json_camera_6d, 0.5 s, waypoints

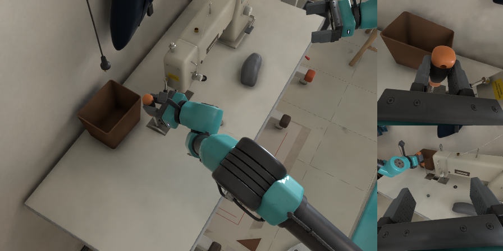R 352 -291 1176, -98 10 17, 0 -88 48, 94. L -110 -63 1248, -84 -23 49, 44 -83 36, 31. Camera 1203, -1 -52 -85
{"right": {"position": [0.352, -0.291, 1.176], "rotation": [-0.201, -0.467, -0.861, -0.005, -0.879, 0.478], "gripper": 0.094}, "left": {"position": [-0.110, -0.063, 1.248], "rotation": [-0.319, -0.510, -0.799, 0.435, -0.827, 0.355], "gripper": 0.031}}

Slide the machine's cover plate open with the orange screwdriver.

{"right": {"position": [0.352, -0.291, 1.176], "rotation": [-0.201, -0.467, -0.861, -0.005, -0.879, 0.477], "gripper": 0.094}, "left": {"position": [-0.113, -0.058, 1.245], "rotation": [-0.317, -0.513, -0.798, 0.435, -0.826, 0.359], "gripper": 0.000}}
